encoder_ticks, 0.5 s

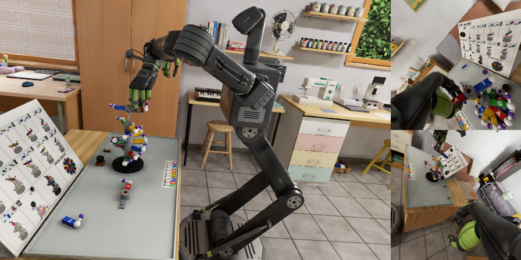R joints 97 90 -69 118 112 -79 -13, 359 -335 307, 0 0 -100, 71 70 0, 32, tips 15 23 124, 24 70 126, 6 70 125, -10 40 66, -21 39 60. L joints 121 31 -110 107 91 -109 138, 453 195 272, -1 1 -100, -32 -95 0, 10, tips 14 -32 124, 24 -58 126, 6 -57 125, -10 -43 56, -22 -42 51. Torso joints 390. Base. Camera 322 1056 547, -9 -92 -37, -99 5 11
3149,3071,1267,3390,3326,1152,1904,32,15,23,124,24,70,126,6,70,125,-10,40,66,-21,39,60,3429,2400,794,3263,3086,809,3617,10,14,-32,124,24,-58,126,6,-57,125,-10,-43,56,-22,-42,51,390,0,0,2048

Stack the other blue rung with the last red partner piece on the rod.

3150,3070,1268,3389,3326,1151,1905,32,15,23,124,24,71,126,6,70,125,-10,40,65,-21,39,59,3448,2389,765,3263,3099,835,3625,0,16,-53,116,22,-47,122,5,-46,119,-10,-44,56,-22,-42,51,389,0,0,2048
